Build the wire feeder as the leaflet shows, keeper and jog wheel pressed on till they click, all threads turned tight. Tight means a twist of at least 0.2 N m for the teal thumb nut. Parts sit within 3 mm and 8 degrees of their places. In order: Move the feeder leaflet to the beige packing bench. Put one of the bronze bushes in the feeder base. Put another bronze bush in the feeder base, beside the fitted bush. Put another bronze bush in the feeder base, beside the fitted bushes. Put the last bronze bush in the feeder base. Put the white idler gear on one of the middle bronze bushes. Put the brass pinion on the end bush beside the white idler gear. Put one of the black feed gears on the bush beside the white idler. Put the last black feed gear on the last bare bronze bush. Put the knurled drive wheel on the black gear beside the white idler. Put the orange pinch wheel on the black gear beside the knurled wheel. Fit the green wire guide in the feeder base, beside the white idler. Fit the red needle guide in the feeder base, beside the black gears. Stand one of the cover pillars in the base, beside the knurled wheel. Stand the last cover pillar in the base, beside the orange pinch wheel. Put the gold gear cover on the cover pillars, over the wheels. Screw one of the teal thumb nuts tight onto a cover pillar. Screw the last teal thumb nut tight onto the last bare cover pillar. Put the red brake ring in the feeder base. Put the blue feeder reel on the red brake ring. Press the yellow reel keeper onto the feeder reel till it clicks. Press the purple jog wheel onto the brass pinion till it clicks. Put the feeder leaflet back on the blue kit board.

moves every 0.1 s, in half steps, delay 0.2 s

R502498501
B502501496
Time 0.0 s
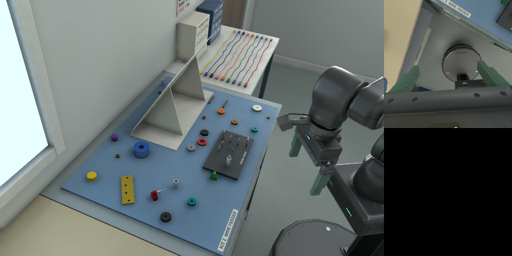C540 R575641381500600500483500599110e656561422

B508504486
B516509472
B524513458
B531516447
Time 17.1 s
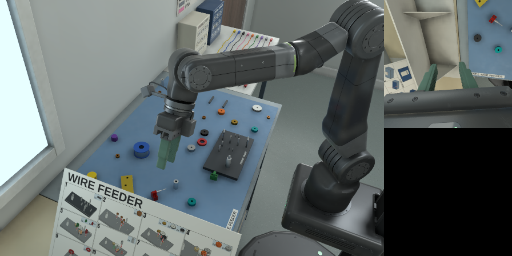C540 R495644388485593467540536584040e594564415

R547528625527512486500
R546530620522510485500
R541532608520510486500
R535532587515508490500
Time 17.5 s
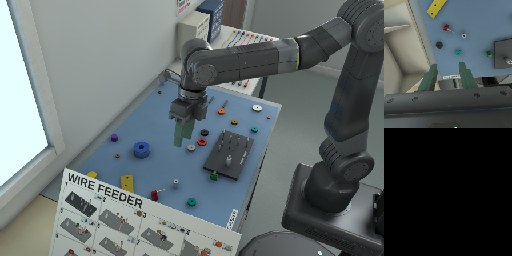C540 R506650418493599489552513585040e598563421

R526532566511504493500
R517528542509502496500
R509524519
R504512505
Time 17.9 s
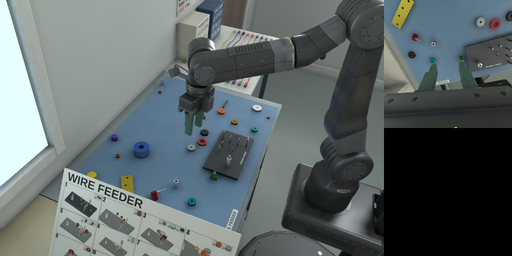C540 R512656434499600498556503583040e598563423

hold
hold
hold
R502500501
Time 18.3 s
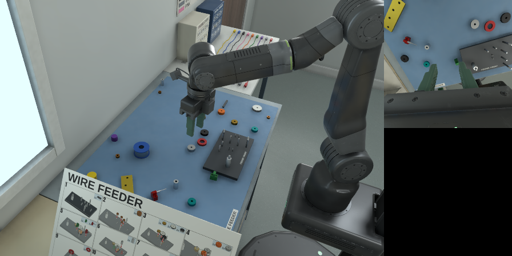C540 R513660436499600500556500583040e597563423

hold
R500502500
hold
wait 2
R489504503
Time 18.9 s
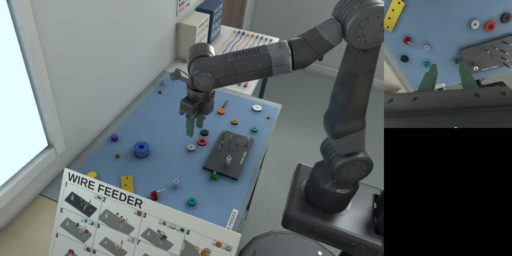C540 R513660436500600500556500583040e596563423

R473512507
R447526515500498500500
R423536520500494500485
R404546525500492500500
R394552526500490500500
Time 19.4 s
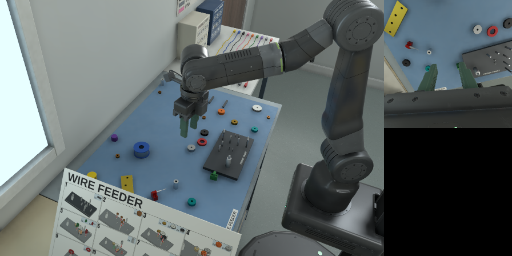C540 R506663438499600500556500583040e589565423

R391554529500488500500
R391556529501488503500
R393558528501488503500
R396558527501488503500
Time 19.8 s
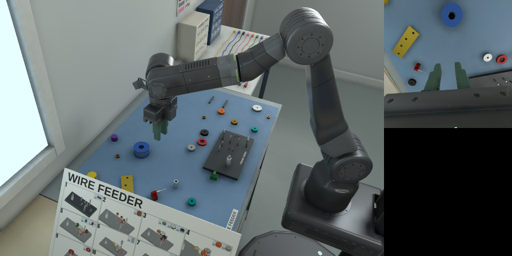C540 R484674443501600500549500587025e566577425

R404556525499490502500
R415554522499492502500
R432550518502494501500
R451544513502496501500
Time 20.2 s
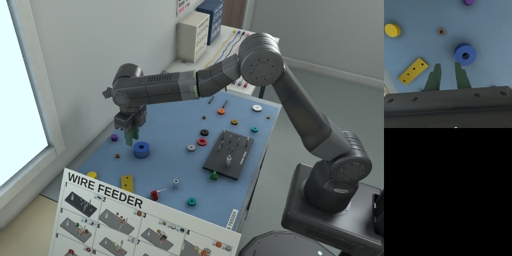C540 R461687449500600500542500591025e546595428

R473532507
R489522503
R499510502
hold
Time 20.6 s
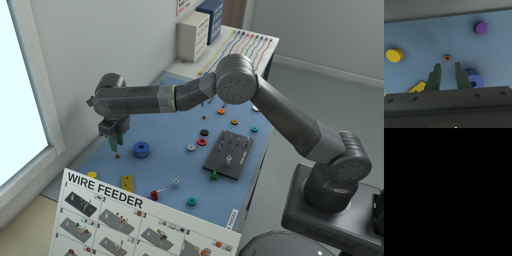C540 R450697452501600500539500592025e535609430

hold
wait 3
R503496499
hold
hold
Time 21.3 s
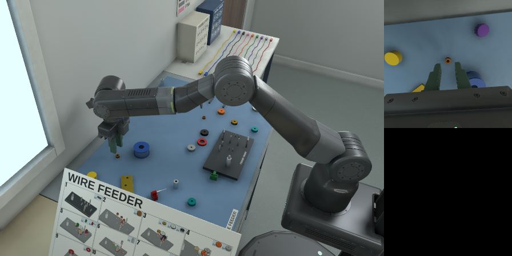C540 R449698452500600500539500592025e535610430

hold
R503502502
R503508502
R504518500
R503524499
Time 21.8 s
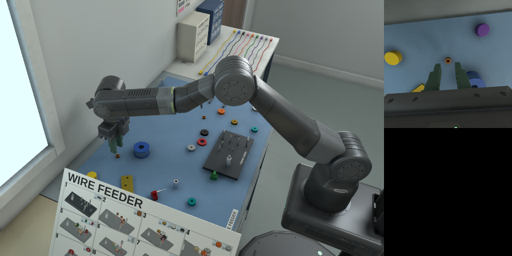C540 R449699452500600500539500592025e535610430

R503530499
R502530501
R502524501
R502514501
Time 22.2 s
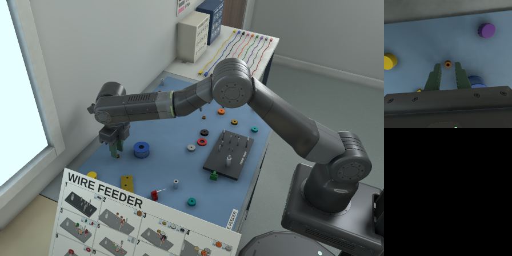C540 R449704452500600500539500592025e534612430

hold
hold
R503498499499500502481
hold
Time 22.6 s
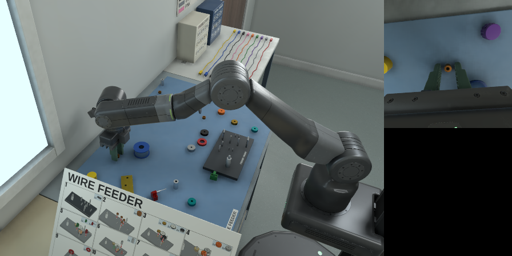C540 R449707452500600500539500592025e533613430

hold
hold
hold
hold
hold
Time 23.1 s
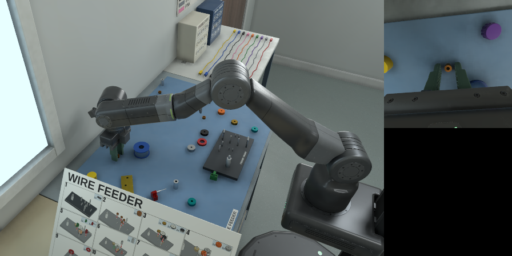C540 R449707452499600500539500592025e533613430

hold
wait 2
R503480502
R508460502
R536440505
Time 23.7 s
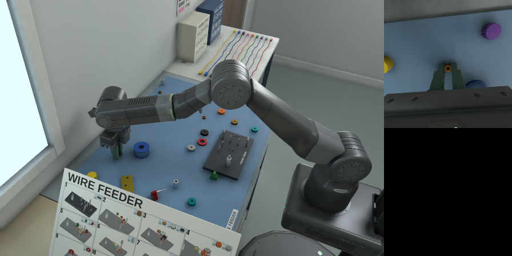C540 R449707452500600500539500592012e533613430

R572436507
R607440511
R626456514
R637468515
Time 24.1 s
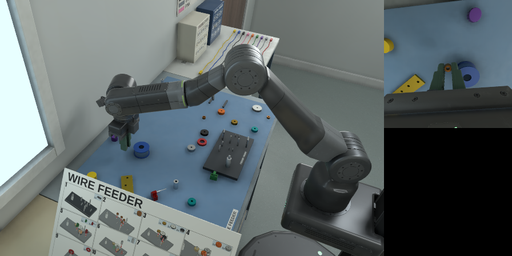C540 R460695453499600500539501592012e540602430

R640476514
R640482514501498498500
R642486515
R642490515
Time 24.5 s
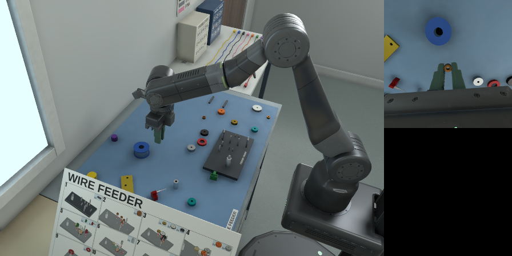C540 R489689456499600500539501592012e561581431

R640496514
R634502513
R625508513
R602516511
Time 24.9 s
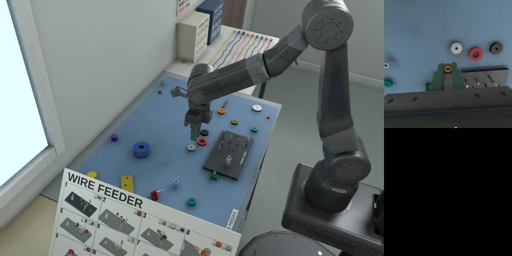C540 R522688460499600500538500592012e586567432

R574524508
R539528504
R513526501
R503516499
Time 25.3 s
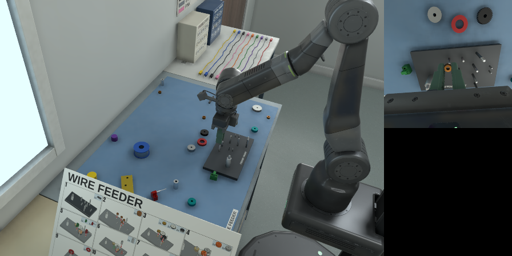C540 R538692461499600500538500592012e593564432

hold
hold
hold
R500500500
R500502500
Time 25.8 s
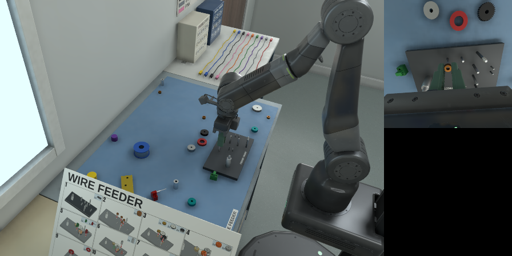C540 R539694461499600500538500592012e591565432

R500504500
R500508500499500502500
R501510498
R503510499
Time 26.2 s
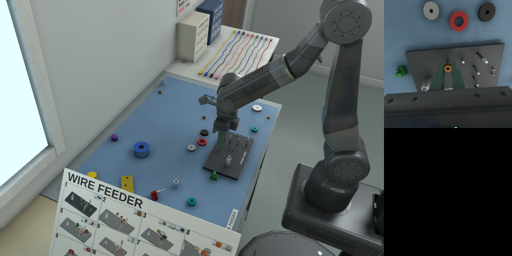C540 R538695462499600500538500592012e591565433

R502508501
R502508501
R501510498
R501510498
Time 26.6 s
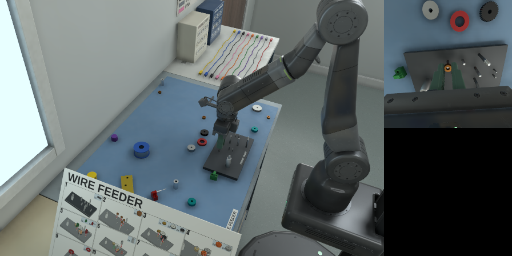C540 R538697462499600499538501592012e589566433

R502510501
R502508501
R502508501
R500510500
